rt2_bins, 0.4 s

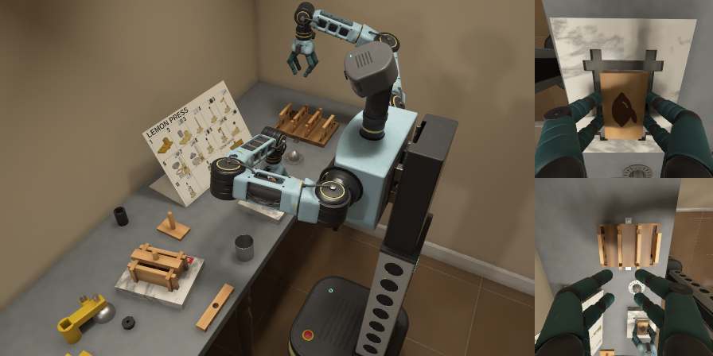R 462 -431 286, 0 0 -100, -100 1 0, 28, tips 19 -22 131, 19 22 131, -19 22 131, -19 -21 131. L 368 -12 48, 0 0 -100, 100 -3 0, 50, tips 19 33 131, 19 -33 131, -19 -33 131, -19 33 131. Base. Camera -170 977 1113, 37 -65 -67, -88 -48 -1

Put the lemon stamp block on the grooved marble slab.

0 128 128 128 128 128 128 190 128 128 128 128 128 128 128 128 128 128 128 128 128 128 124 128 128 128 185 128 137 129 128 113 133 128 113 133 128 143 133 128 128 128
